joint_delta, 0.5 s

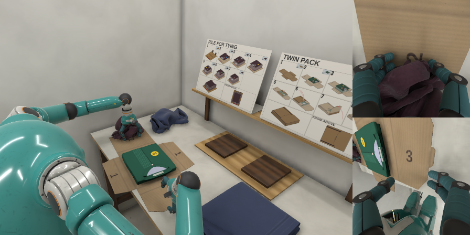R joints 14 74 -2 130 -86 63 -37, 361 -232 66, 16 59 -79, -20 -76 -61, 69, tips 0 -44 144, 12 43 145, -12 42 146. L joints 67 55 -39 79 -108 93 -164, 564 294 21, 1 -8 -100, -97 26 -3, 71, tips 0 45 146, 12 -44 147, -12 -44 147. Torso joints 440. Base. Camera -79 -715 757, 63 62 -47, 70 -72 -1

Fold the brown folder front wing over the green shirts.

R625472402390636657334499t500500500i500500500m500500500 L499500500501500498500499t500499499i500500500m500499500 B500500500
